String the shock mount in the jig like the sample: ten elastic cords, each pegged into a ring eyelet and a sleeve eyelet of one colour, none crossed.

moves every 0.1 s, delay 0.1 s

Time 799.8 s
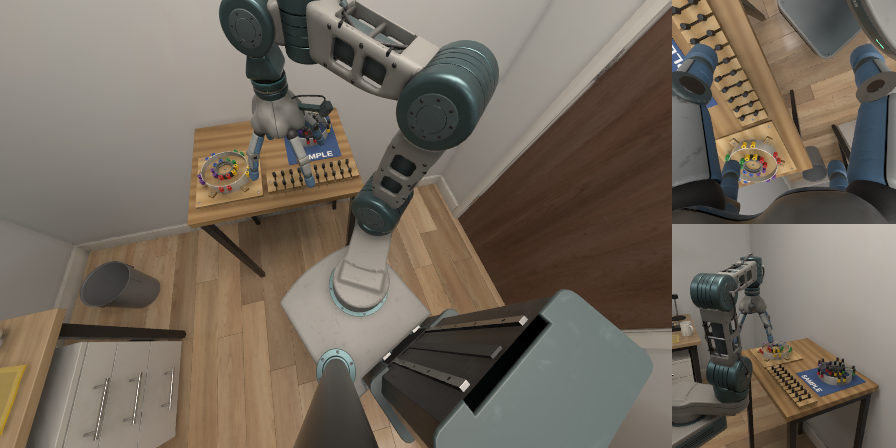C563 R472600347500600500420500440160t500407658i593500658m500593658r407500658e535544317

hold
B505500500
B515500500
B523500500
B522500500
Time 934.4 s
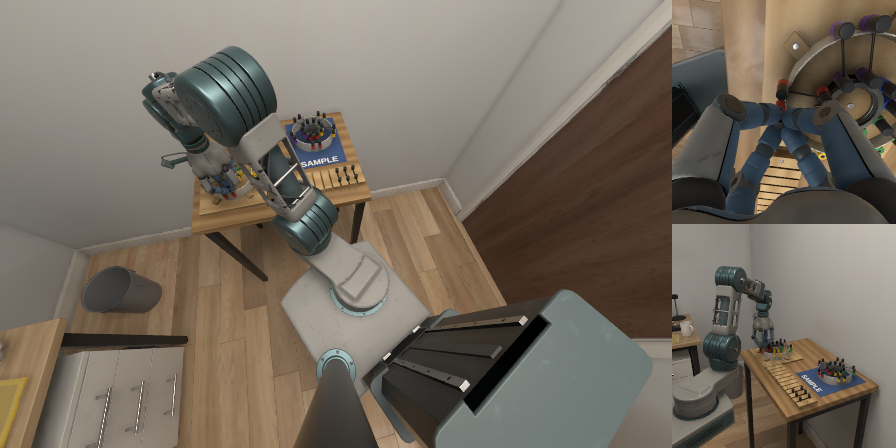C563 R415644358506600497544500590007t500483656i510500656m500508651r487500657e464548322

R500500499500500500500
hold
R501501499
R501502499
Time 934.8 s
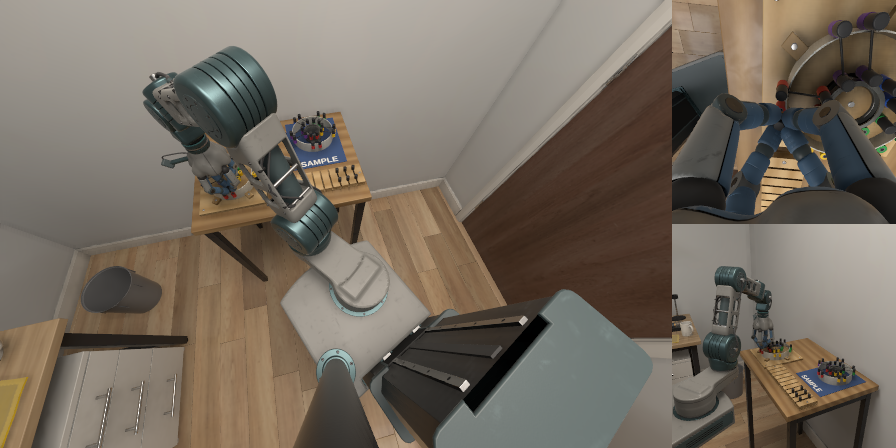C563 R415644358506600497545500590007t500483656i510500656m500508651r487500657e464548322

R501504499
R501505499
R500505499
R500505499
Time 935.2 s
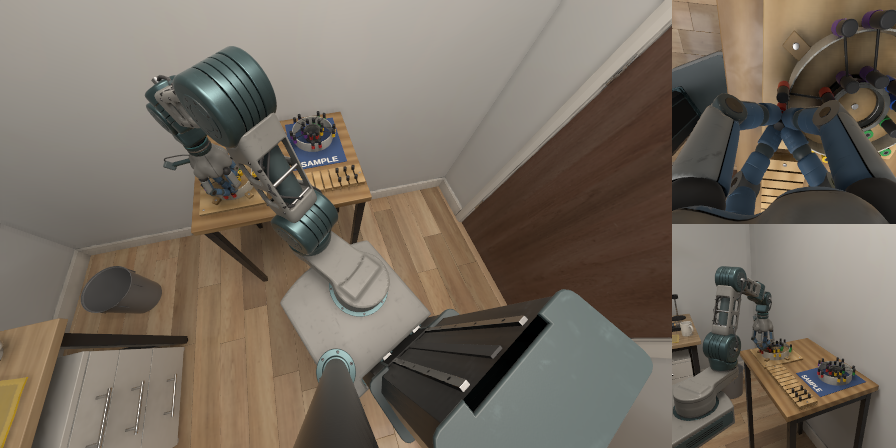C563 R415646358506600497545500590007t500483656i510500656m500508651r487500657e464548322

R500505500
hold
hold
hold
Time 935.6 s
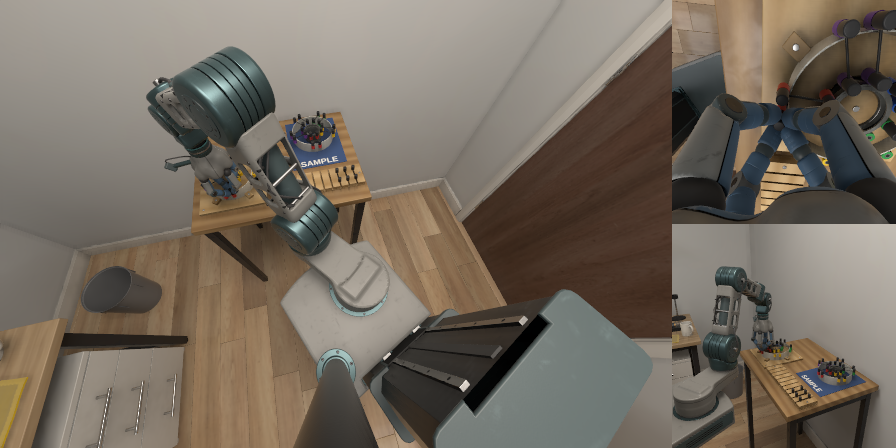C563 R415646358506600497544500590007t500483656i510500656m500508651r487500656e463548322

R500505499t500521487i469500476m500481487r532500477
R500507499t500526483i462500468m500474480r539500469
R500509500t500527482i461500466m500473478r540500467
R500511500
R500512500t500527482
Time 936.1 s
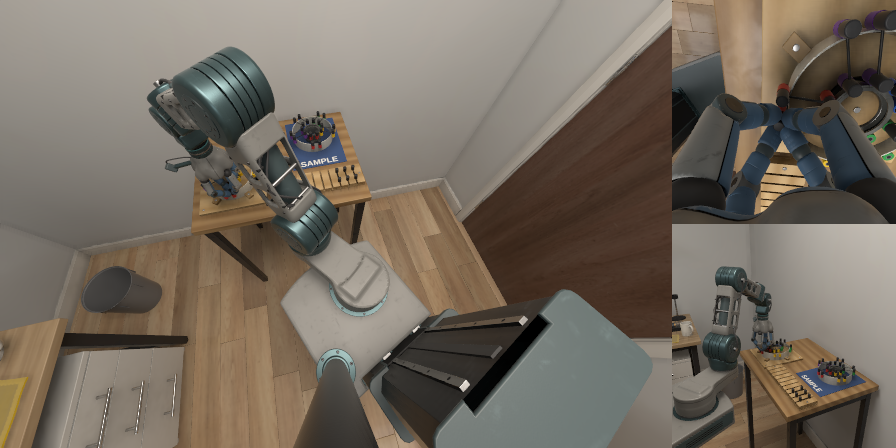C563 R415647358505600497544500590005t500483656i509500656m500508651r487500656e463548323

R501511499
hold
hold
R500506499i462500467m500474479
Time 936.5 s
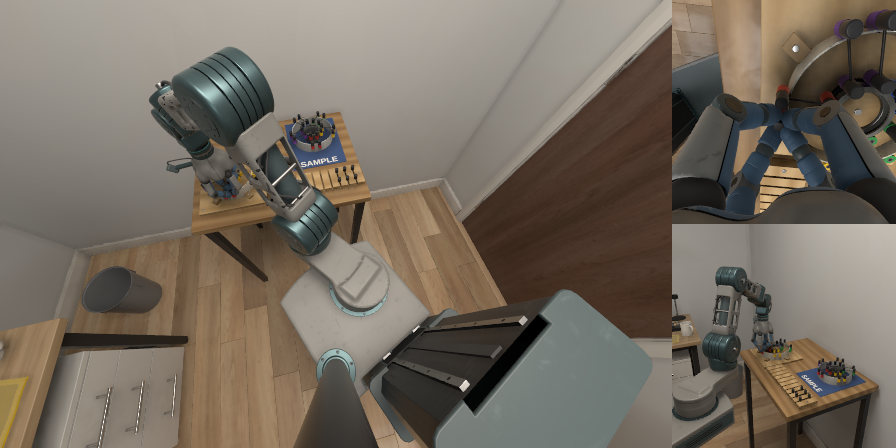C563 R415648358505600497544500590005t500483656i509500656m500507650r487500656e462548323

R500501499t500520488i471500478m500482488r530500478
R500499498t500507497i492500494m500498500r510500493
R500499496t500498501i509500501m500511506r495500500
R500499495t500497501i511500501m500512506r492500501
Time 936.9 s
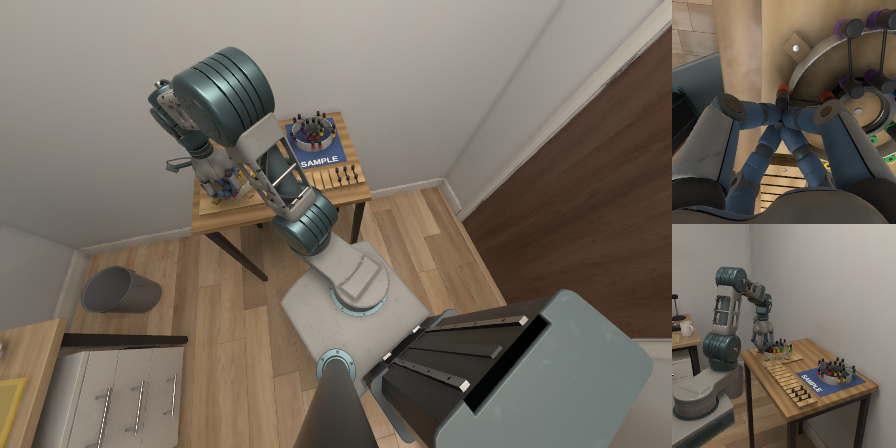C563 R415648357505600497545500589007t500482656i511500656m500509652r486500656e463548322

Rt500497501i511500501r492500501
R500500499i507500501r495500501
Ri502500501r499500501
Ri501500501
Rr501500500
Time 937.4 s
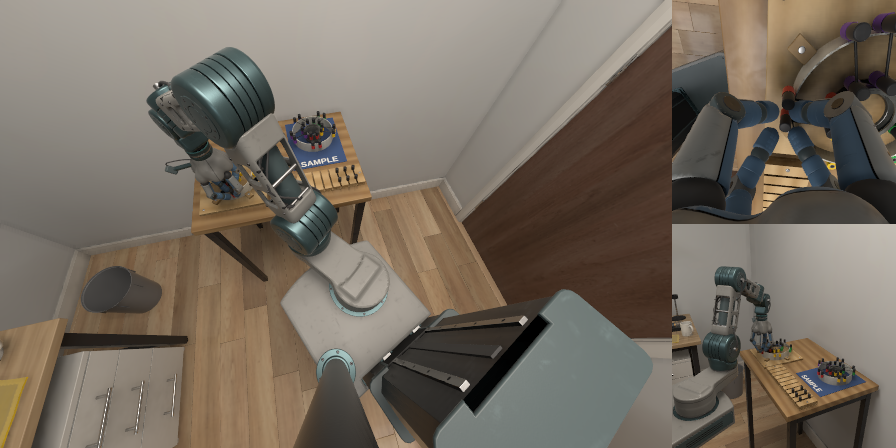C563 R415648356506600497544500590021t500480657i521500657m500520657r479500658e463548322

R502498500t500493500i508500501m500507501r494500500
R507485502500499500500t500482500i522500500m500519500r482500499
R515474505500496500500i519500500m500517500r483500500
R532480509500492500500i511500500
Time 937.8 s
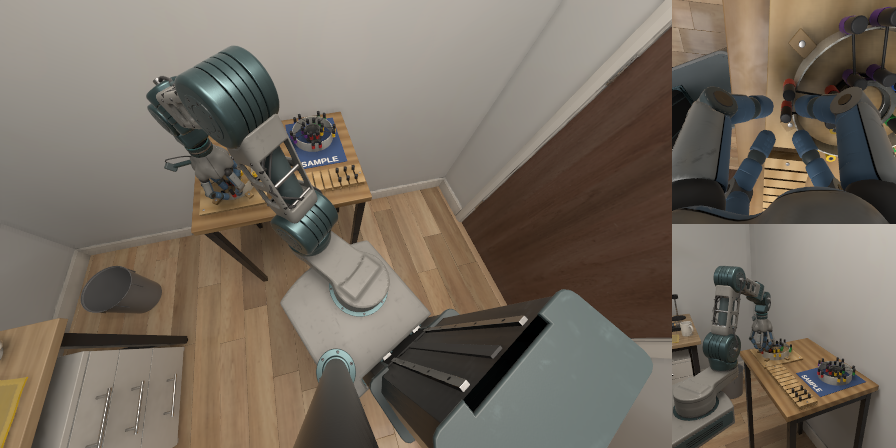C563 R417643357505600497543500590044t500468657i533500658m500531658r469500657e465547321

R547494513500489500500i502500500
R554501515500488500500
R555502515500488500500e538496500
R554502515500488500500
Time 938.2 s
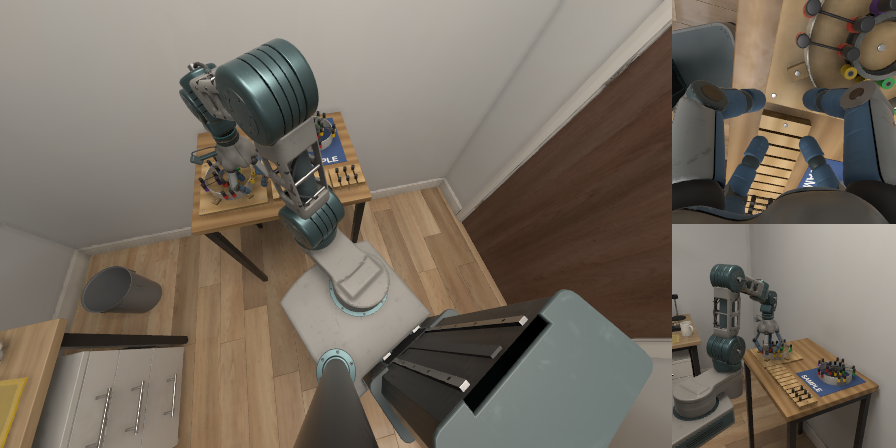C563 R440640363505600499526500597057t500462657i539500658m500538657r461500658e484544319

R555502516500488500500
R554502515500488500500
R554502515500487500500
R554502516500487500500
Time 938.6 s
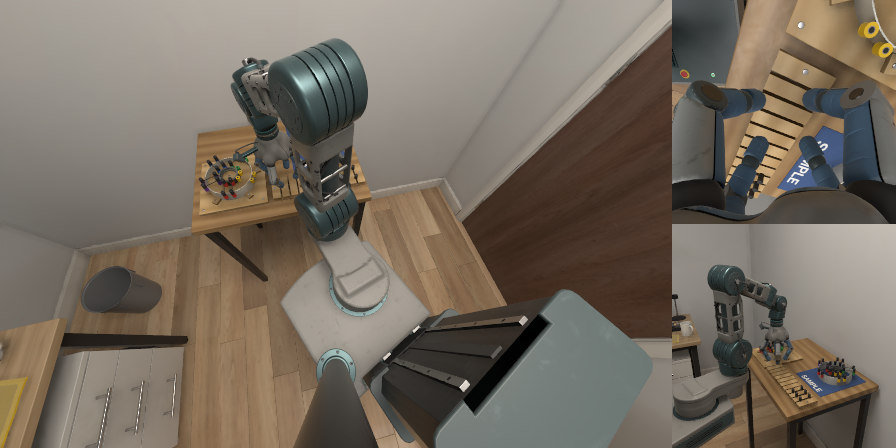C563 R464641370504600500507500600057t500462657i539500658m500538657r461500658e498543317

R554502515500488500500
R554502515500488500500
R554502515500488499500
R550505514500488499500
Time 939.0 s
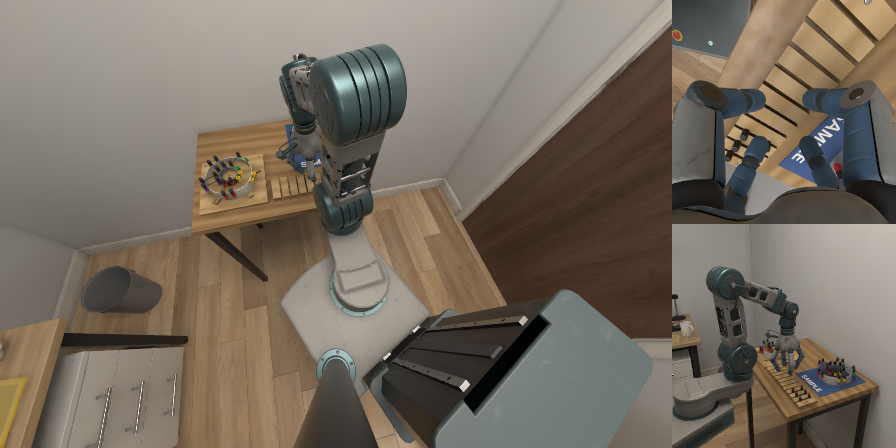C563 R487642377503600500489500599058t500462657i539500658m500538657r461500658e509544317

R544510513500490500500
R532517509500493500500
R519521505500496500500
R507515502500498499500
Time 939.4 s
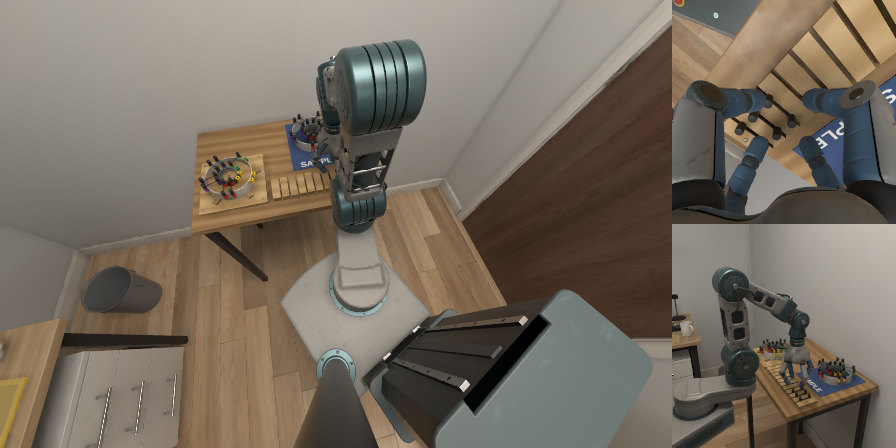C563 R501649381503600500477500597058t500462657i539500658m500538657r461500658e513543322

hold
hold
hold
R501505500
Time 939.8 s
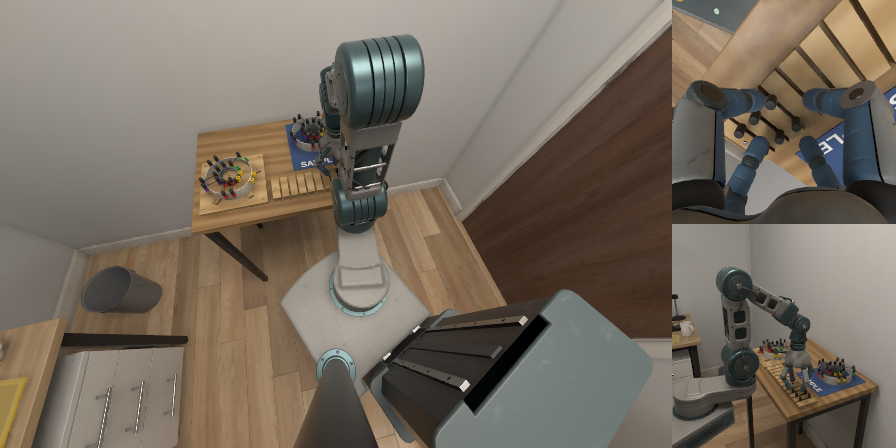C563 R502650381504600500477500597058t500462657i539500658m500538657r461500658e513543323

R501509500
R501511500
R500510500
R500506500
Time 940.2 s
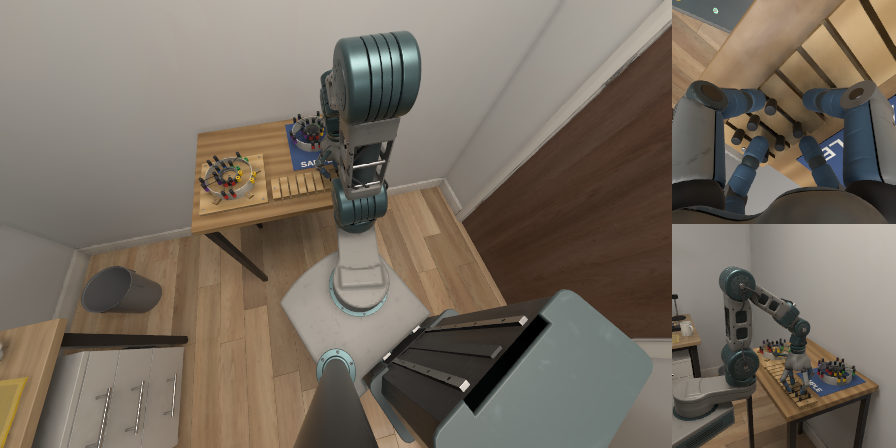C563 R502655381504600500477501597058t500462657i539500658m500538657r461500658e512544326

hold
R500500500
Rt500505500i495500500m500495500r505500500
hold
Rt500505500i495500500r505500500
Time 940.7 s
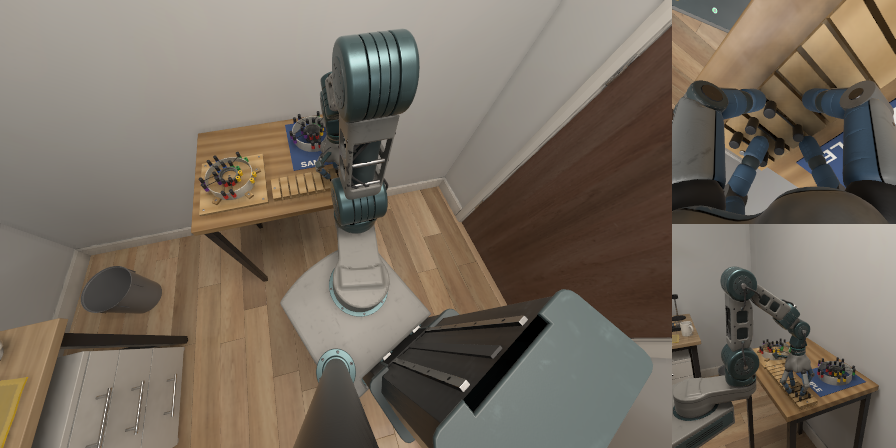C563 R502655381504600500477500597056t500463657i538500658m500537657r462500658e512544327

Rt500505500i495500500m500495500r505500500
Rt500505500i495500500m500495500r505500500
Rt500505500i495500500m500495500r505500500
Rt500505500i495500500m500495500r505500500
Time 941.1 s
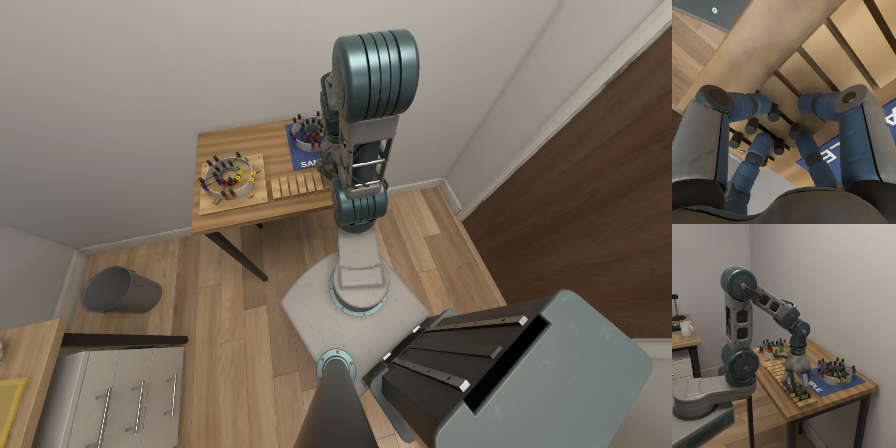C563 R502655381504600501477500597043t500470657i531500658m500531657r469500658e512544327

Rt500505500i495500500m500495500r505500500
Rt500505500i495500500m500495500r505500500
Rt500505500i495500500m500495500r505500500
Rt500505500i495500500m500495500r505500500
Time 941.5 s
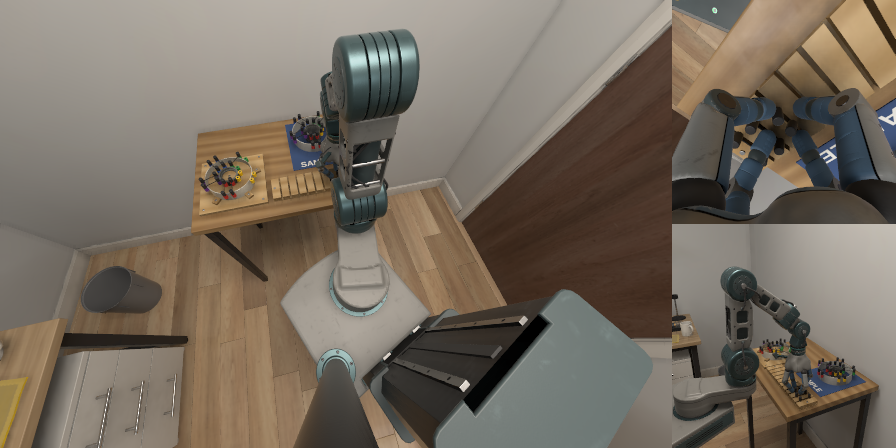C563 R502655381504600501477500597029t500477657i525500658m500525657r475500658e512544327

Rt500505500i495500500m500495500r505500500
Rt500505500i495500500m500495500r505500500
Rt500501500i495500500m500499500r505500500
Ri495500500r505500500
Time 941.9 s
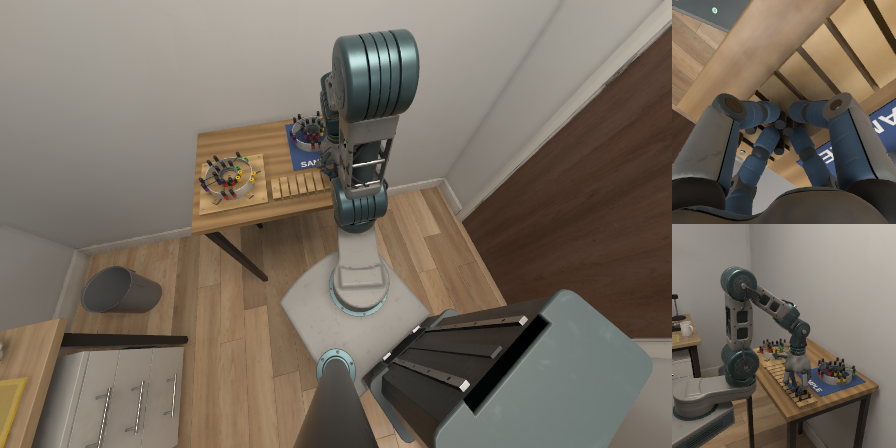C563 R502655381504600501477500597022t500481658i519500658m500522658r481500658e512544327

Ri495500500m500500499r505500500
Rt500500499i495500500r506500500
Ri494500500r506500500
Ri497500500r501500500
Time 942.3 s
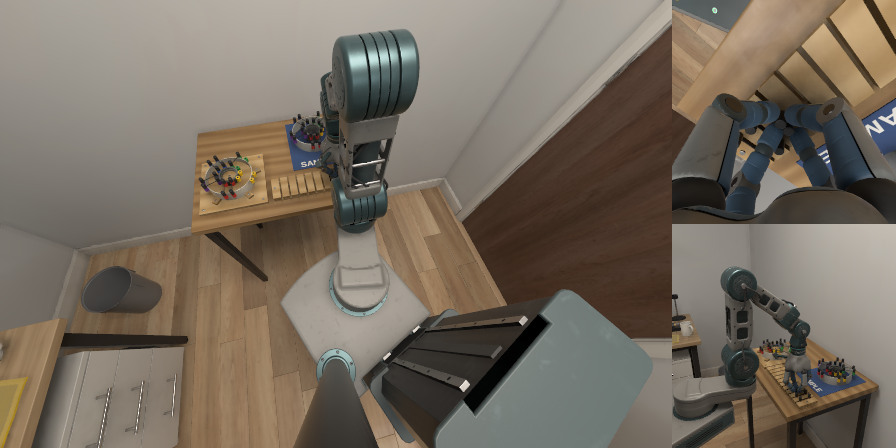C563 R502655381504600500477500597023t500480658i514500658m500522658r486500658e512544327

Rt500505498i493500496m500492497r506500496
Rt500509496i487500492m500486494r513500492
Ri488500493
Rm500489495
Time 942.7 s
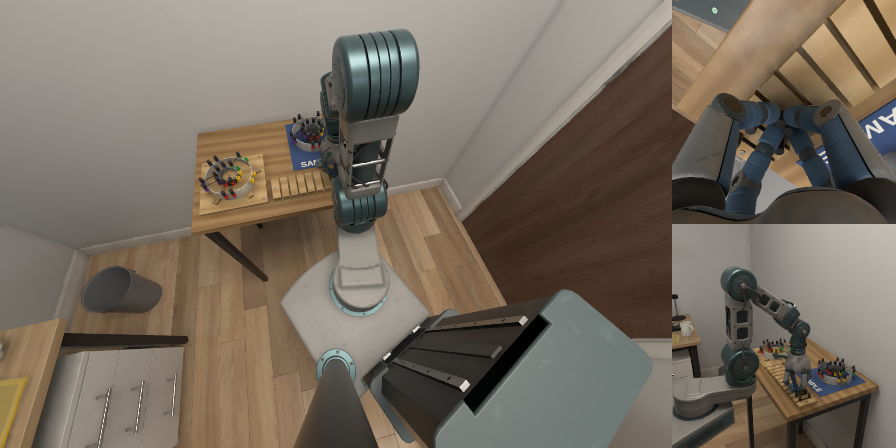C563 R502655381504600500477500597020t500482657i512500658m500521657r487500658e512544327

Rt500507497i489500494
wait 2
R500485500500499500500t500512494i481500488m500481490r519500488
R498470500500497500500t500519489i472500480m500471482r529500480
R490460499501491500500t500522487i468500476m500467478r533500476
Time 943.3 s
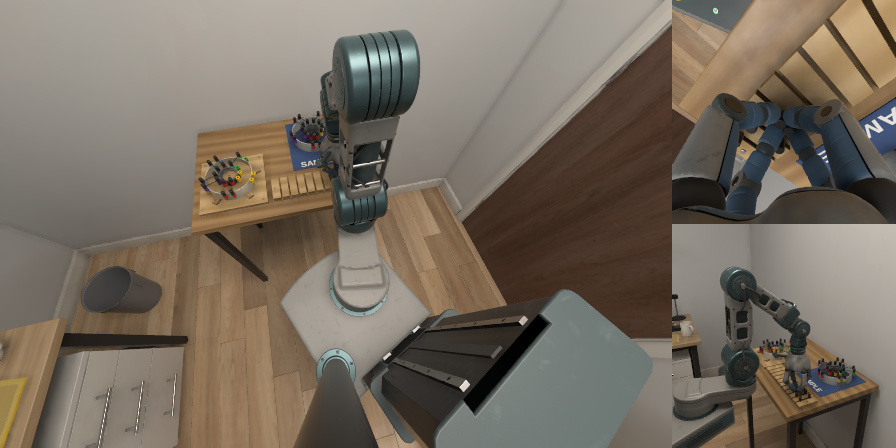C563 R502653381504600500476501597019t500482657i512500657m500520657r488500657e513543325

R480460498500486500500t500525485i465500472m500464475r536500472
R465471496500483499500t500527483i462500469m500461471r539500468
R453486495500482499500t500528482i461500467m500459469r540500466
R446495494500482500500
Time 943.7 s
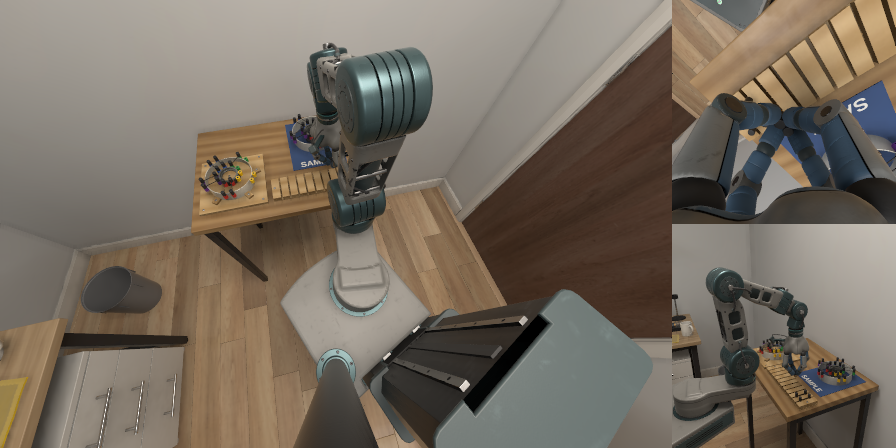C563 R491637380504600502456499590017t500483656i511500657m500519656r489500657e512544317

R445499494500482500500t500528481
R445500494500482500500
R445500495500482500500
R446500495500483500500
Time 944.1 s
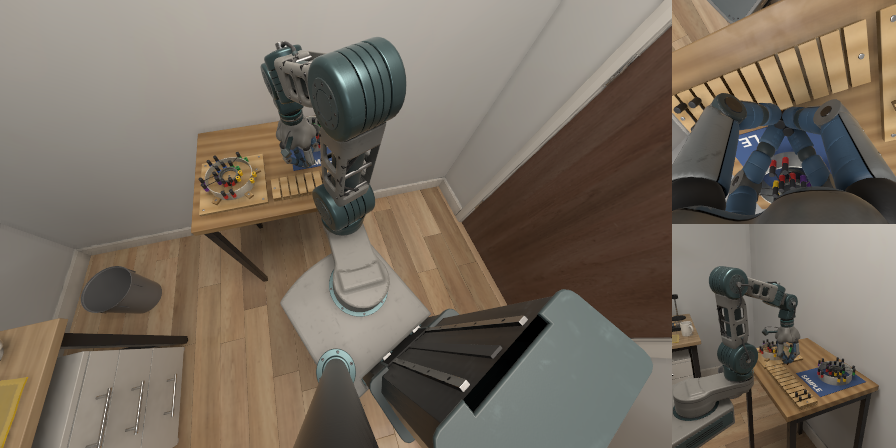C563 R470636377504600503436500577017t500483656i511500657m500519656r489500657e505544320

R447500494500483500500
R447500494501482500500
R446500494501482501500
R446500494500482501500
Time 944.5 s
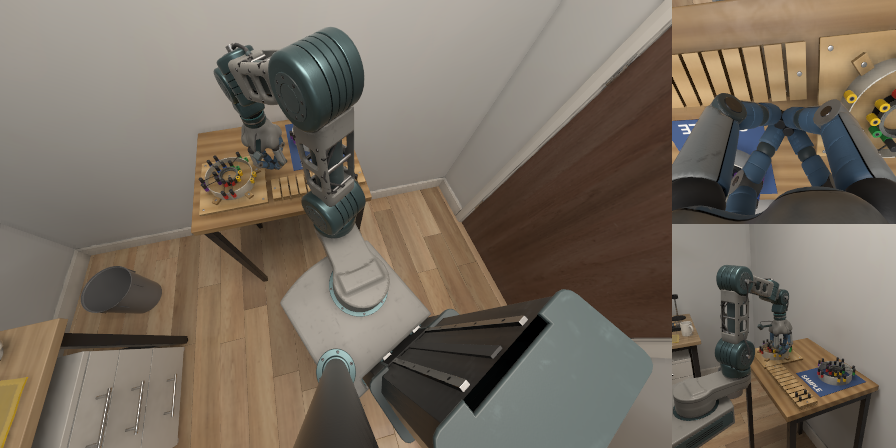C563 R444636375504600505416500555017t500483656i511500657m500519656r489500657e489544326

R448500494500483500500
R453503495501484500500
R461507496501487501500
R476513498501491501500
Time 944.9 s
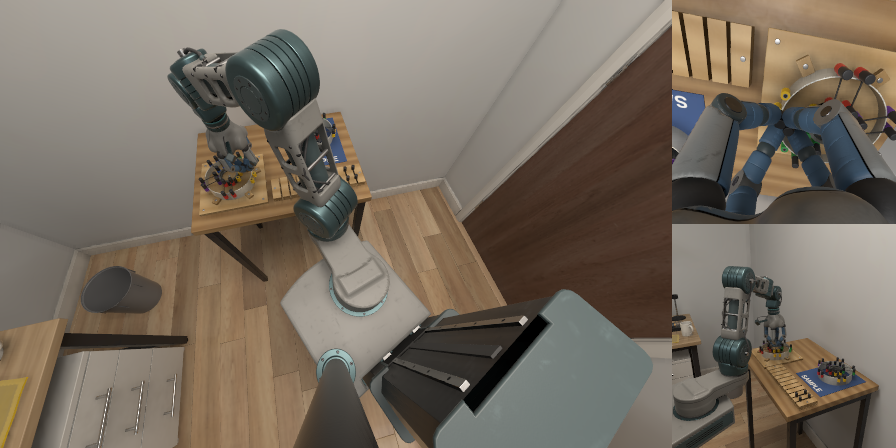C563 R423637372503600506405501532017t500483656i511500657m500519656r489500657e475547330

R489518499500494501500
R497513499
hold
R500500500
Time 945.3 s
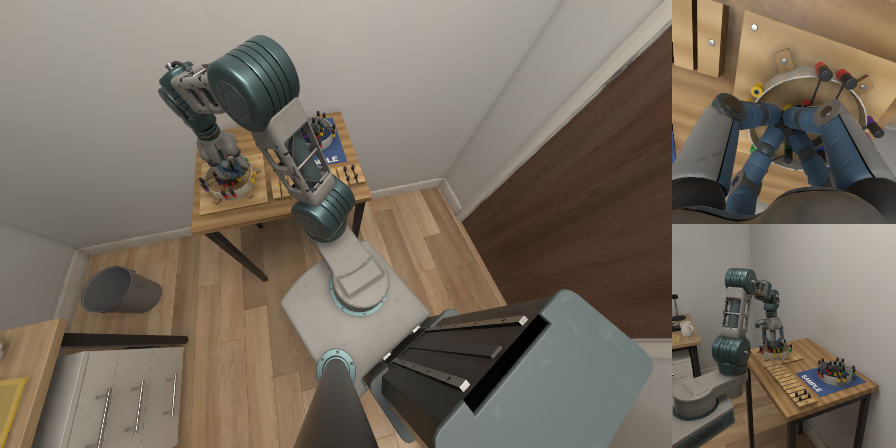C563 R418643372502600506403500525017t500483656i511500657m500519656r489500657e471549331

hold
hold
R500502501
R500504501
R500505500
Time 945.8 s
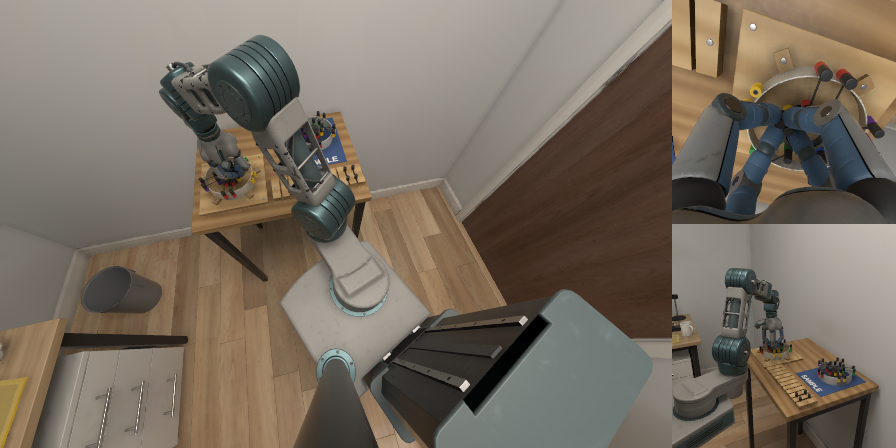C563 R417643372501600506403500525017t500483656i511500657m500519656r489500657e471549331

R500505500i462499468m500459468r539499467
R500505500
R501506500
hold
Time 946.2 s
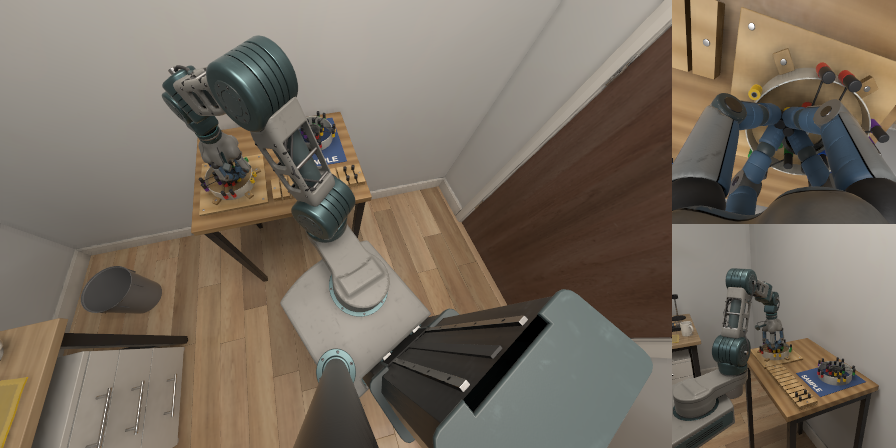C563 R418645372501600506403500525017t500483656i511500657m500519656r489500657e471549332

R500503500
hold
hold
R500504500i462499468r539499467
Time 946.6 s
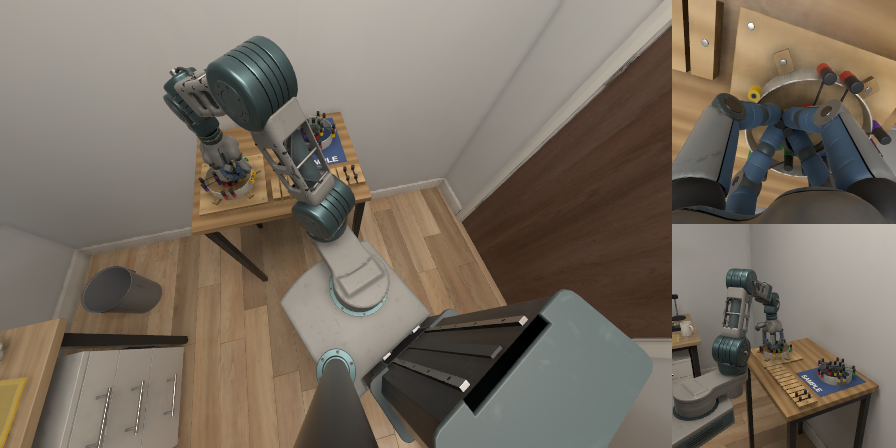C563 R417646372501600506403500525017t500483656i511500657m500519656r489500657e470549332

R500507500i462499468r539499467
R500508500t500529481i462499468r539499467
R500509500t500528482i460500466r540500466
R500509500
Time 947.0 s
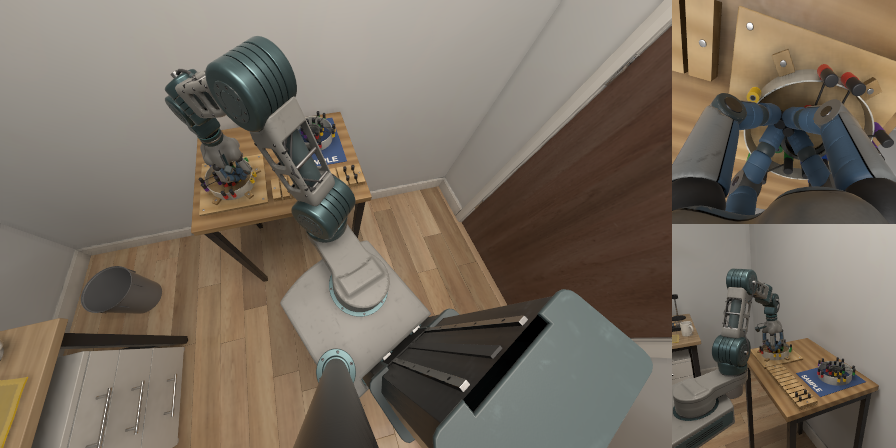C563 R417647372501600506403499525017t500483656i511500657m500519656r489500657e470549332

R500510500
R500511500500500499500
hold
hold
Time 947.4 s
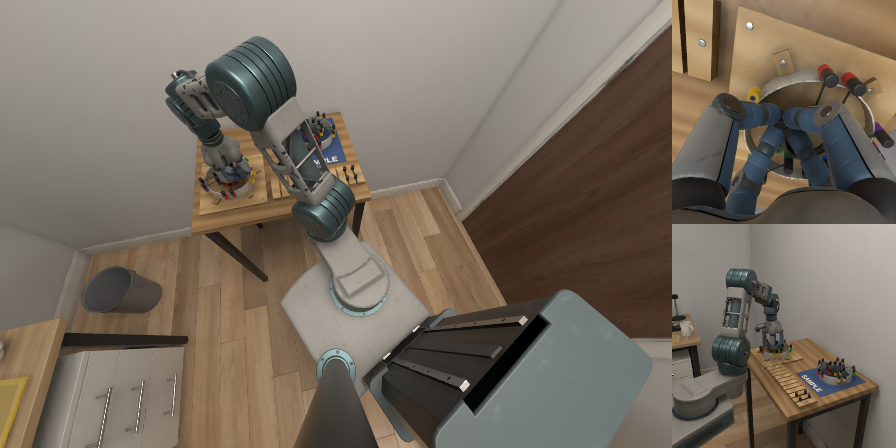C563 R417647372501600507403499526017t500483656i511500656m500519656r489500657e469550332

R500506500t500526484i463500469m500462472r538500469
R500501500t500521488i469500477m500469480r532500477
R500501500t500516492i477500484m500476486r524500484
Rt500511495i484500490m500483492r517500490
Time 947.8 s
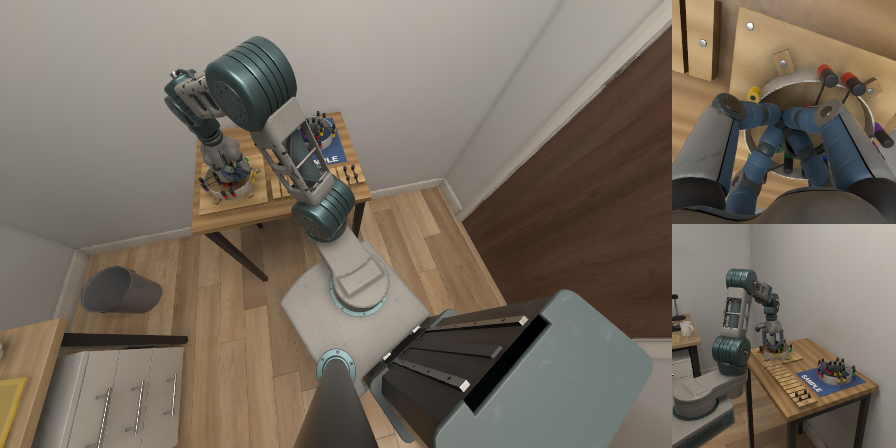C563 R418647372501600506403500525017t500482656i511500657m500519656r489500657e470549332

Rt500509497i487500493m500487494r514500493
Rt500507497i489500494m500489495r511500494
R500501500t500505498i492500496m500492497r509500496
R500499500i493500496m500493497r508500496
R500496500t500504499i494500497m500494498r507500497
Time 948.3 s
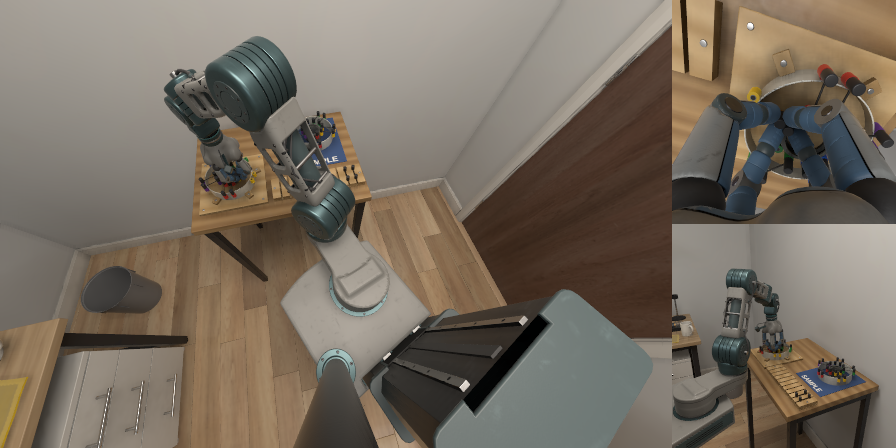C563 R418647372502600506403500525020t500482657i512500657m500520657r488500658e470549332

R500492500i494500497r506500496
R501490500m500494498r506500497
R501491499t500504498i495500497m500495497
R500493500m500496498r505500498
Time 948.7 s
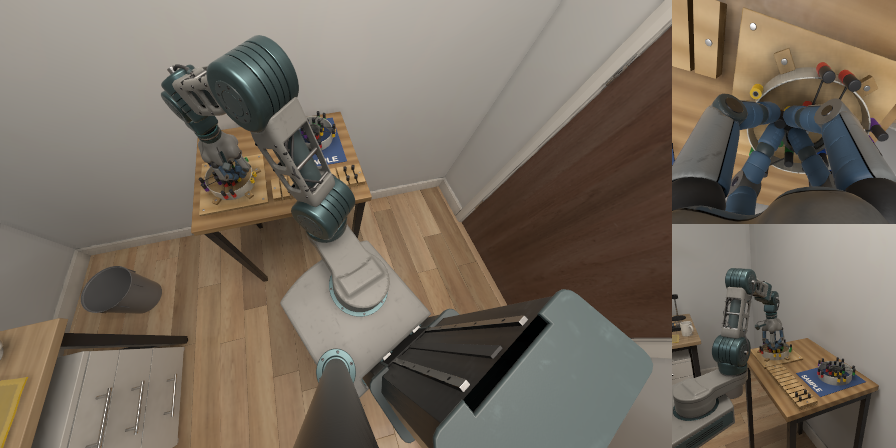C563 R418644372501600506403500525019t500481657i513500657m500519657r487500657e471549331

R500496500t500503499i495500498
hold
hold
R505499500t500508497i488500494m500493497r512500494
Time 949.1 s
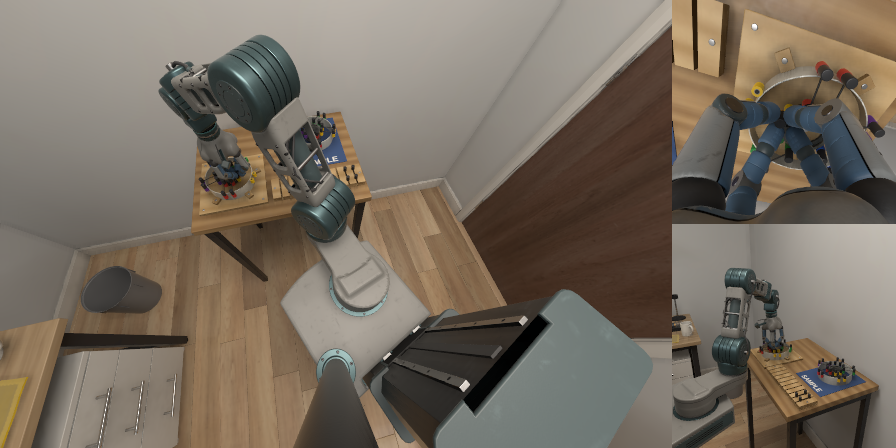C563 R418642372502600506403500525016t500481658i513500658m500516655r487500658e472549331

R510499500499500500500t500514493i479500487m500484491r521500487
R514499499498500500500t500519489i472500480m500478486r529500480
R516501500497500501500i472500480
R515503500497500501500m500486491
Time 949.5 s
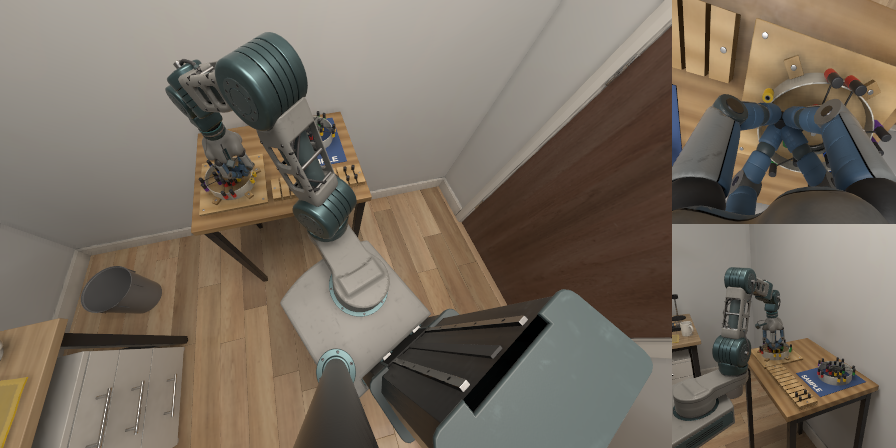C563 R423642372501600504403500525006t500483657i511500657m500508651r488500657e476547331

R513505500497500501500i473500481
R507504499
hold
hold
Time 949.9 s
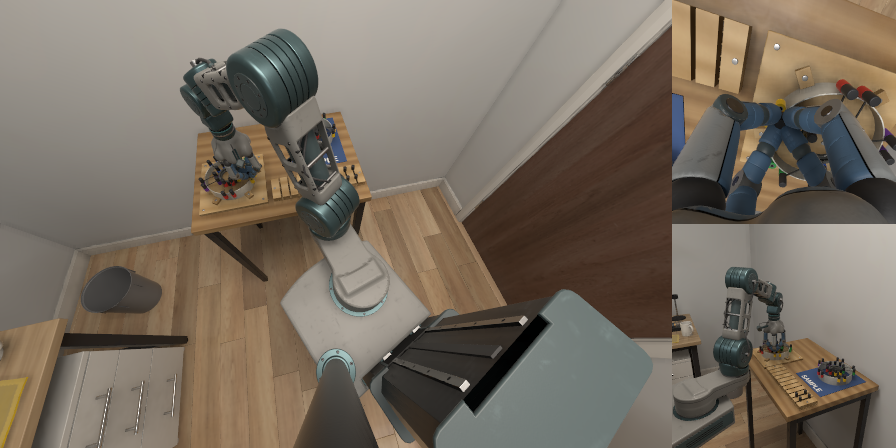C563 R426643371500600501403500525006t500483657i511500657m500508652r488500657e478547331

R501502500
R502503501
R502504501
R501505500
R500505500
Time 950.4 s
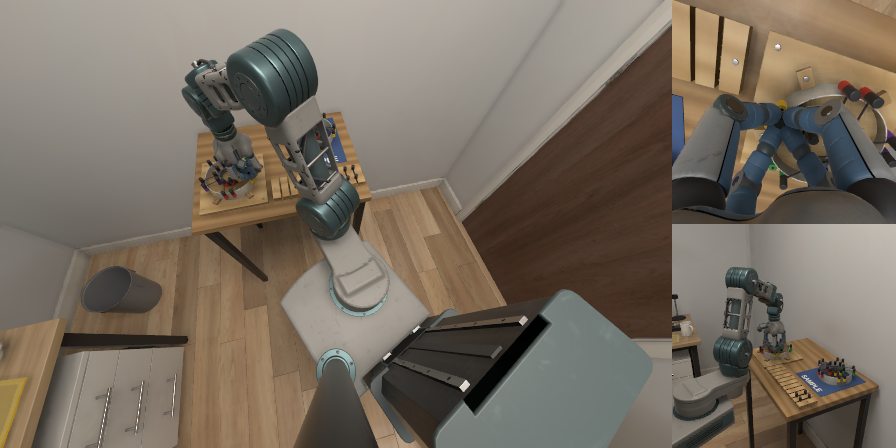C563 R427645372500600501403500525006t500483657i511500657m500508652r488500657e478547332

R500505500i473499481m500488492r528499480
R500504500
hold
hold
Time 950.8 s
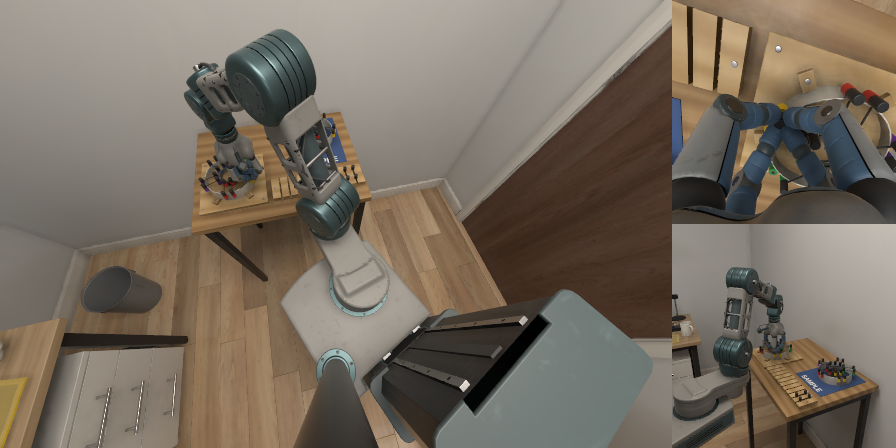C563 R427646372500600501403500525006t500483657i511500657m500508651r489500657e478547332

R500504500t500526484i463499470m500477483r538499469
R500507500t500528481i461499466m500475480r540499465
R500509500i460499466m500475480r541499465
R500510500i460499466r540499465
R500510500i461499466r540499465
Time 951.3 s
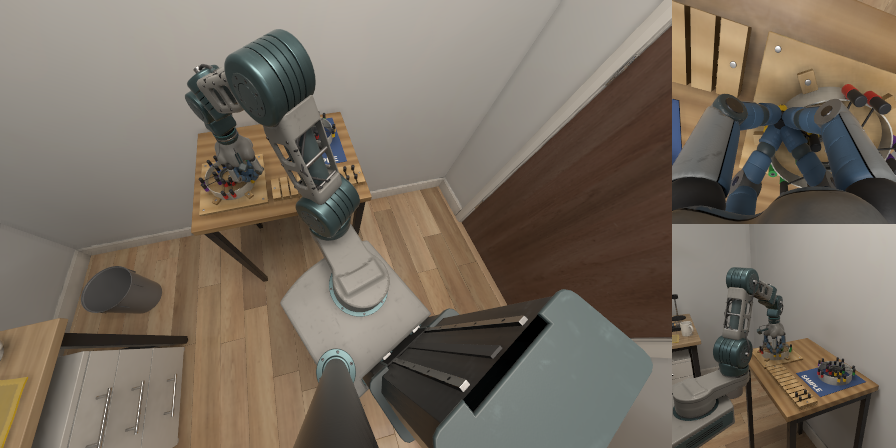C563 R427648372500600501403500525005t500483656i511500656m500507651r489500656e477548333

R500511500i461499466r540499465
Rm500473478r540500466
R500511500
hold
